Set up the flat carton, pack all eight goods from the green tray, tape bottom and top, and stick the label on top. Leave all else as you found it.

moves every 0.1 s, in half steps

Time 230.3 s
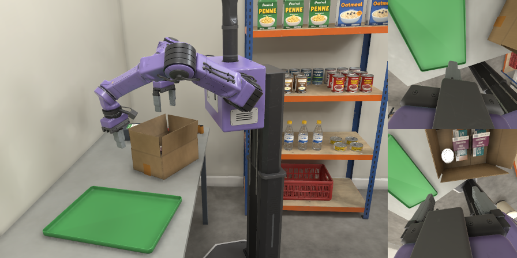C520 R461606612500600500554500584094e466548699 L426621540508599512554486583000e487536497

B500500594
B500500595
B500500594
B500500593
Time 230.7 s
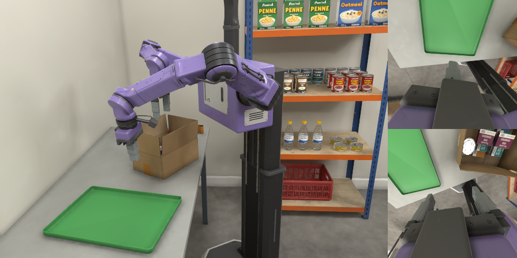C520 R460606590500600500530500595094e442548675 L445621511504599513530486594000e514536485

B500500591
B500500589
B500500587
B500500585
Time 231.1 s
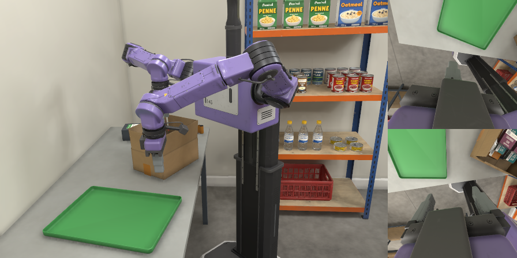C520 R464606569500600500506500600094e426548647 L468621489501599514506486599000e543536481

B500500582
B500500579
B500500576
B500500573
